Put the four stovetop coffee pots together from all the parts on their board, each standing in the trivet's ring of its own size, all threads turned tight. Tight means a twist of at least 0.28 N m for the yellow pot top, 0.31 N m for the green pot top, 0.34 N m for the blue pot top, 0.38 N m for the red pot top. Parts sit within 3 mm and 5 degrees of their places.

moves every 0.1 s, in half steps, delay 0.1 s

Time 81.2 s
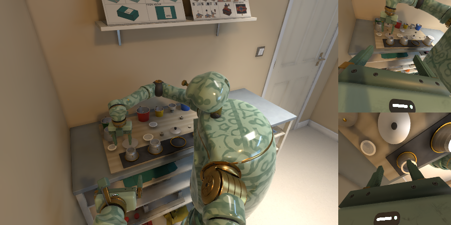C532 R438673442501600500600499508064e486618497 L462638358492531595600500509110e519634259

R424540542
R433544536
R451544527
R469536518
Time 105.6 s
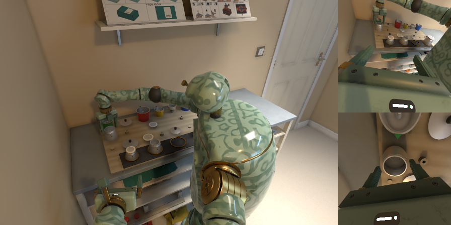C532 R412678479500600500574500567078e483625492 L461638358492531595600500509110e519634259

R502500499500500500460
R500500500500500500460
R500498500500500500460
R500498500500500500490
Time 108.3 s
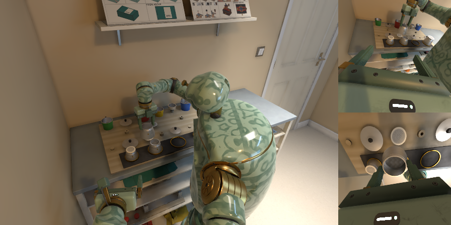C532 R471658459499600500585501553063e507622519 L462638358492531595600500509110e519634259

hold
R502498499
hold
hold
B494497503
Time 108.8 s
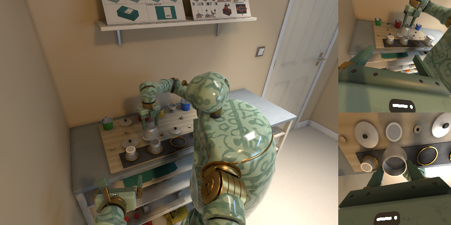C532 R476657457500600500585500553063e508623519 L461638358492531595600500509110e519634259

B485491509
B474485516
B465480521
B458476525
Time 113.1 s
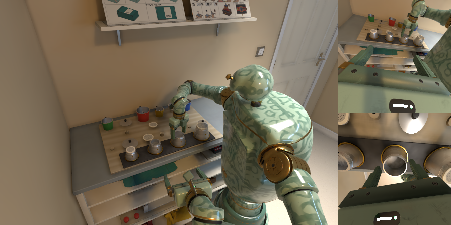C532 R515676465500600500573500568078e534632533 L513638364475531592596500526110e588634277

R500484500
R502482499
R503484501
hold
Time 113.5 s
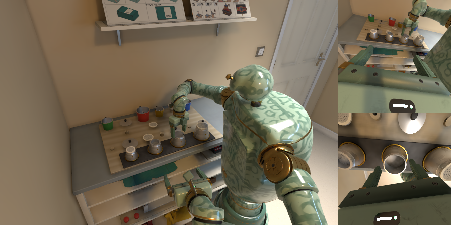C532 R515673465500600500574500568078e534631533 L513638364475531592596500526110e588634277

hold
R500500500
hold
hold
R499486520500502500500
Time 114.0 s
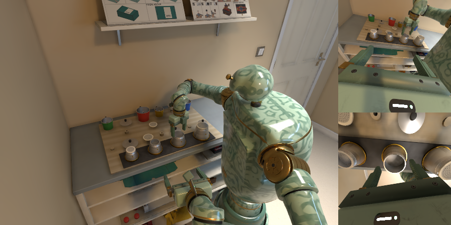C532 R515673465500600500573500568078e534630533 L513638364475531592596500526110e588634277

R497476542
R495476570500502500500
R494482590500504500500
R492488602500506500500
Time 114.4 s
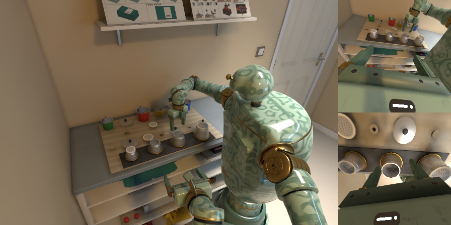C532 R514668476500600500575500567078e541627539 L513638364475531592596500526110e588634277

R491492606500506500500
R491496606500506500500
R491498606500506500500
R491500606501506502500
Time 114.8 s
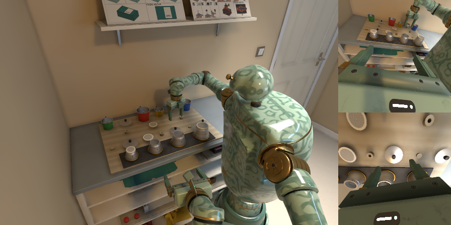C532 R511667499500600500578500563078e560622549 L513638364475531592596500526110e588634277

R491502606503506501500
R491506606502506499500
R489508607500506500500
R489512607500506500500
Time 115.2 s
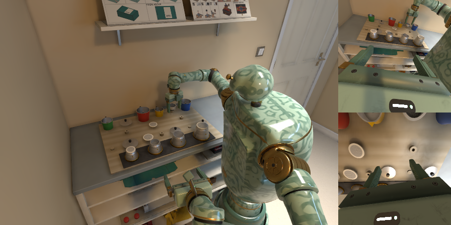C532 R509668522500600499580500560078e574619552 L513638364475531592596500526110e588634277

R491514604503506501500
R491518600503506501500
R491522595
R492526576502502499500
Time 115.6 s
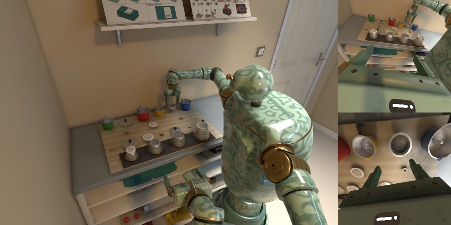C532 R507671545500600500583500556078e579617552 L513638364475531592596500526110e588634277

R494524552502502499500
R497514525
R498504507
hold
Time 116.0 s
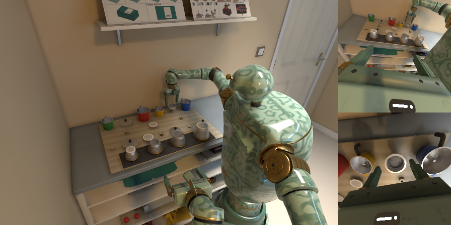C532 R506675555501600500583499555078e578618552 L513638364475531592596500526110e588634277

hold
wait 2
R503508497499500503500
R507516495
R506516498
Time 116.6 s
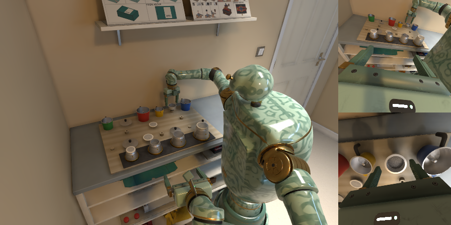C532 R506676554500600500583500555078e578618552 L513638364475531592596500526110e588634277

R502514499
hold
hold
R502500499
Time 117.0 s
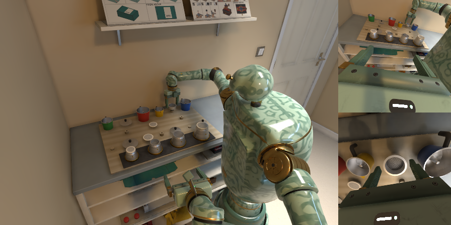C532 R506679554500600500583500555078e579618552 L513638364475531592596500526110e588634277

R502500499500500500460
R500500500500500500460
R500498500500500500460
R500498500500500500490
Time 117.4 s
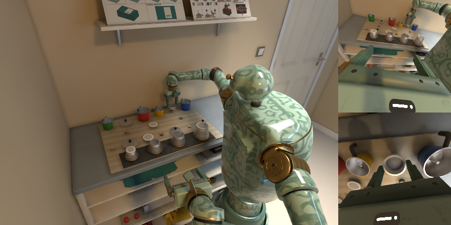C532 R506679554500600500583500555061e579618552 L513638364475531592596500526110e588634277

R500500500500500500490
R500500500500500500490
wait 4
R502476499
R502452495
R505436473
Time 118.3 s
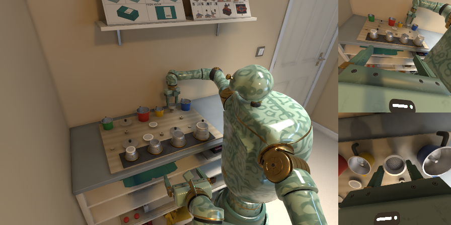C532 R506676554500600500583500555061e579617552 L513638364475531592596500526110e588634277

R505434447
R508442426
R509454411
R510466402
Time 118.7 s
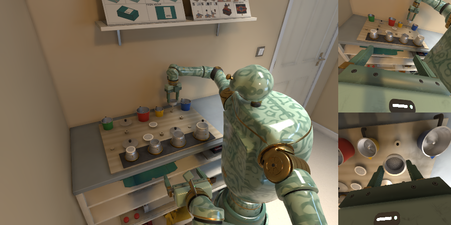C532 R508663541499600500583500555061e579616552 L513638364475531592596500526110e588634277

R509472400
R509476400
R511480400
R510484398
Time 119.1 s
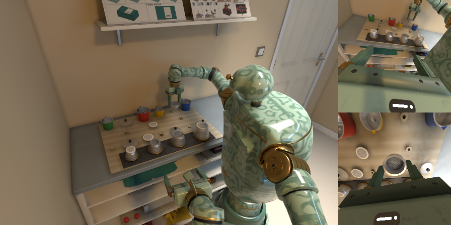C532 R510657520499600500583500555061e574617552 L513638364475531592596500526110e588634277

R509486396
R509490396e427512483
R509492396e422506476
R509496396e415510468
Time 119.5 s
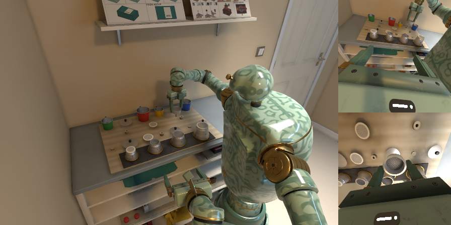C532 R512654498499600500583501555061e562621549 L513638364475531592596500526110e588634277

R509502396499498498500
R509508396
R509516400
R508536415
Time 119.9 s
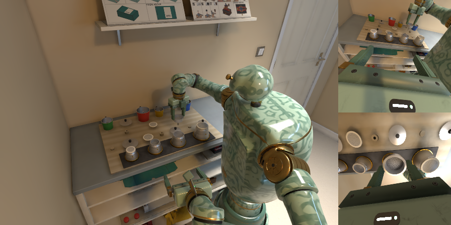C532 R514655476500600501583500556061e542624540 L513638364475531592596500526110e588634277

R506554438
R502560467
R502550489
R502528499
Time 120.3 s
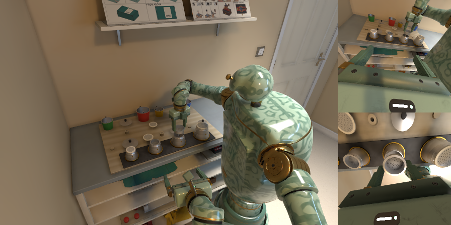C532 R516666465500600500583500556061e532630532 L513638364475531592596500526110e588634277

hold
hold
R502500499
R500502500
R498508501
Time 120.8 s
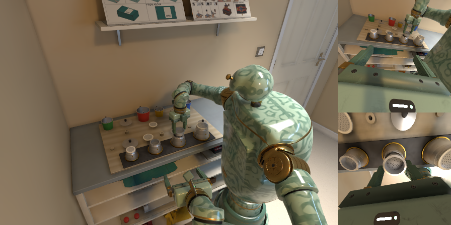C532 R516668465500600500583500556061e533632532 L513638364475531592596500526110e588634277

R496516501502502499500
R498518501
R499514498
R500508500
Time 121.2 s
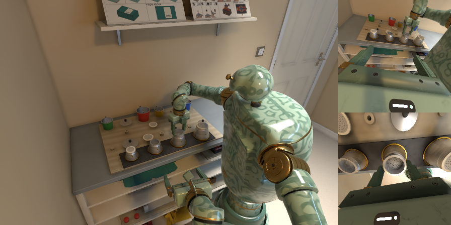C532 R515671465500600501583499555061e533634532 L513638364475531592596500526110e588634277

hold
hold
hold
R502506499
R502512499
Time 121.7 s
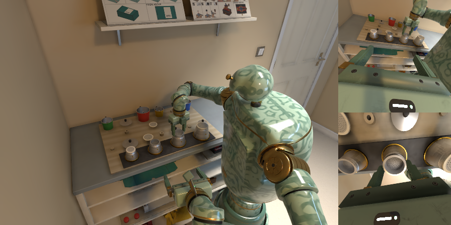C532 R515673465500600500583500555061e533634532 L513638364475531592596500526110e588634277

hold
R500502500498500501517
hold
hold
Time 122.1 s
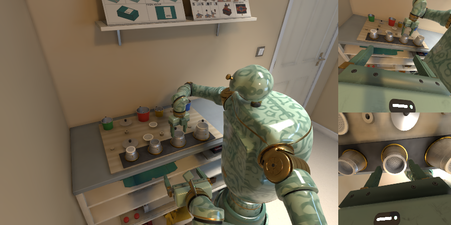C532 R515674465500600500583500555078e534635533 L513638364475531592596500526110e588634277

hold
R501498502
R501492502
R502486499
R502488499
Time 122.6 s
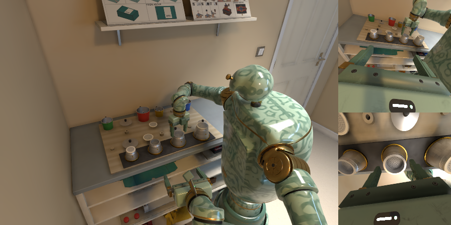C532 R515673465500600500583500555078e534635533 L513638364475531592596500526110e588634277

Re499504496
R500500500
hold
R499498503
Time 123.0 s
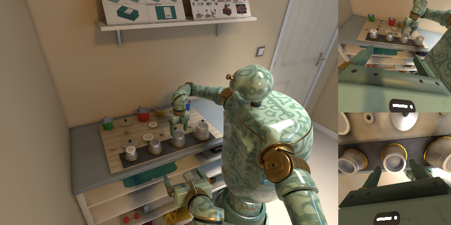C532 R515672465500600500583500555078e534635532 L513638364475531592596500526110e588634277

R490488512
R476480526501500502497
R458488546
R443500563
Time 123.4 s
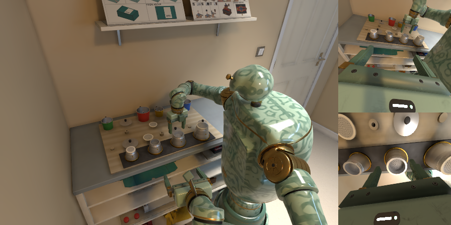C532 R511670469500600500583500555078e535633534 L513638364475531592596500526110e588634277

R435510572500500500500
R434516574
R435522572
R435526572501500502496
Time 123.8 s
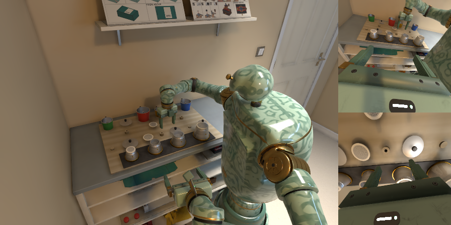C532 R497673484500600500583500555075e541630539 L513638364475531592596500526110e588634277

R433530572
R435532572
R440536568
R444536562
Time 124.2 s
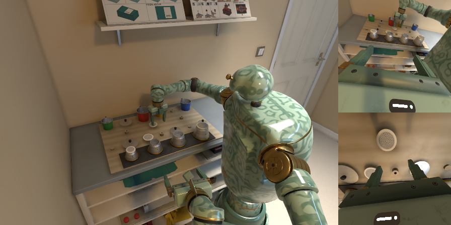C532 R483679499500600500583500555071e543631540 L513638364475531592596500526110e588634277

R456532547
R470526533
R483516517
hold
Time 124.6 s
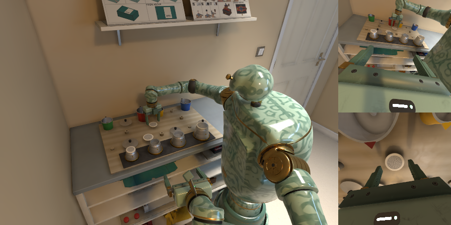C532 R474686509500600500583500555071e540633538 L513638364475531592596500526110e588634277

hold
hold
R504508500
R506514500
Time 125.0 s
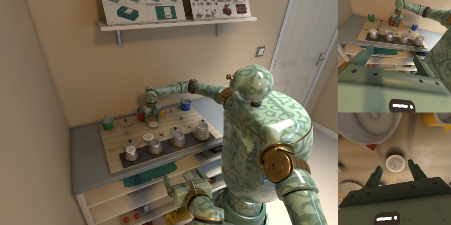C532 R474686509500600500583500555071e540633538 L513638364475531592596500526110e588634277

R504516499
R500512500
R500506500
hold
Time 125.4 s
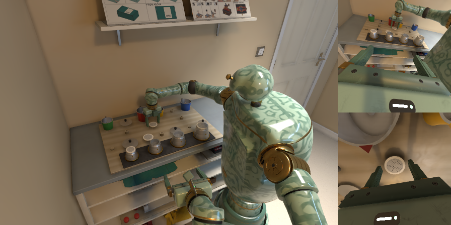C532 R474689509500600500583500555071e541634538 L513638364475531592596500526110e588634277

R502500499
R502500499500500500460
R500500500500500500460
R500498500500500500460
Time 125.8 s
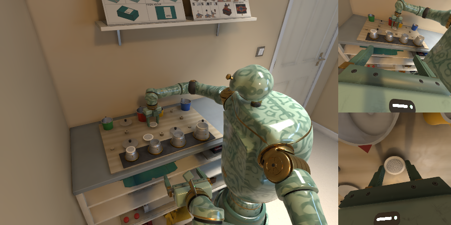C532 R475690509500600500583500555054e541634538 L513638364475531592596500526110e588634277

R500498500500500500490
R500500500500500500490
R502500499500500500490
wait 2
R501498502
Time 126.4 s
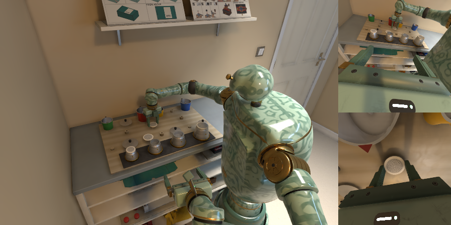C532 R475690509500600500583500555054e541634538 L513638364475531592596500526110e588634277

hold
hold
hold
R500474496
R503448486
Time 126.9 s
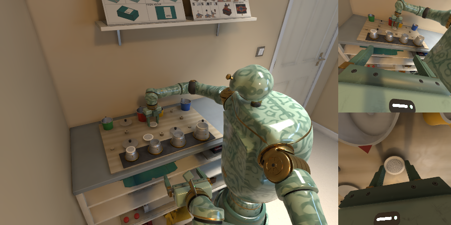C532 R475689509500600500583500555054e541634538 L513638364475531592596500526110e588634277

R507434461
R508430437
R511436417e465488477
R514448407e461494470
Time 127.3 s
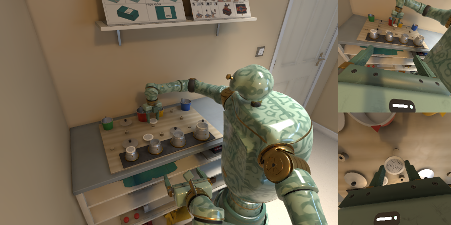C532 R476676501500600500583500555054e538630537 L513638364475531592596500526110e588634277

R513458401
R514466396
R513474394
R513480394500500500500
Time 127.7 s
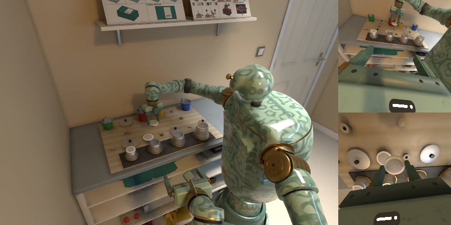C532 R479667480500600500583500555054e529628529 L513638364475531592596500526110e588634277

R514490396
R514498403
R512506420
R508512443e478502465
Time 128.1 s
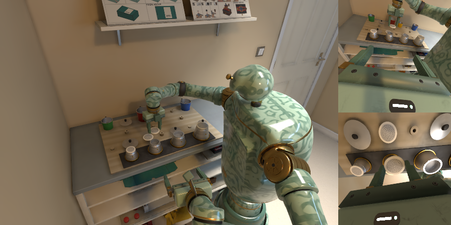C532 R482665457500600501584500555054e518628516 L513638364475531592596500526110e588634277

R505510473e490498485
hold
R500500500
hold
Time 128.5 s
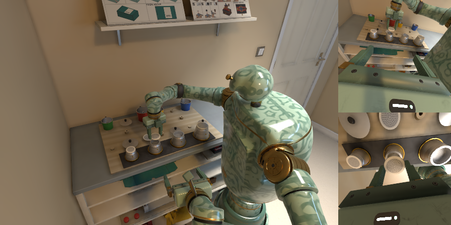C532 R483666449500600500584500555054e515628511 L513638364475531592596500526110e588634277

R500502500
R499516503
R497532503500502500500
R496534501
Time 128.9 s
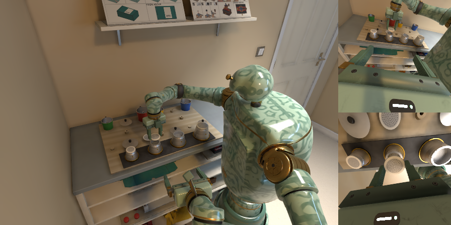C532 R482668449500600500583500555054e516629511 L513638364475531592596500526110e588634277

R500530500
R500522500
R500516500
R500510500
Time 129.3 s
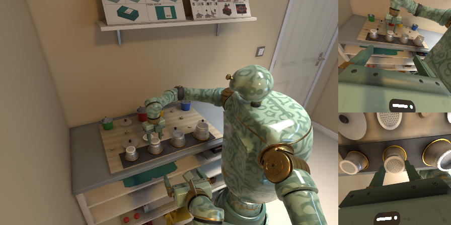C532 R482674449500600500584500554054e516633512 L513638364475531592596500526110e588634277

hold
hold
R503502501499500498517
hold
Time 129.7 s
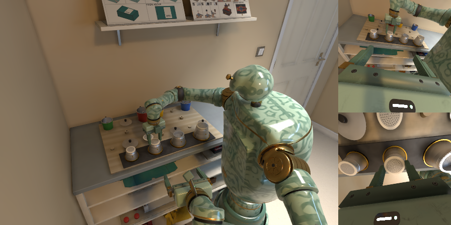C532 R482676449500600500584500554054e516633512 L513638364475531592596500526110e588634277

hold
hold
R502492499
R500480500
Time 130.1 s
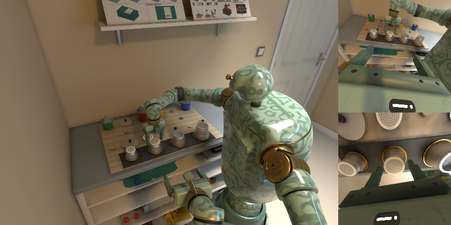C532 R482676450501600500584500554071e516634512 L513638364475531592596500526110e588634277

R500478500
hold
hold
hold
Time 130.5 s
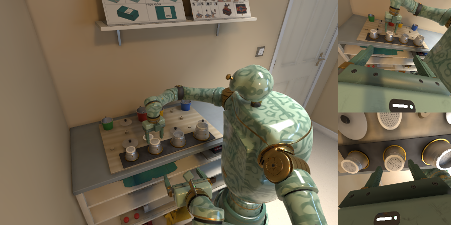C532 R482673449500600500584500554071e516631512 L513638364475531592596500526110e588634277

R494490517500498500500
R483484539500496500507
R472504560500494500500
R463532578500492500500
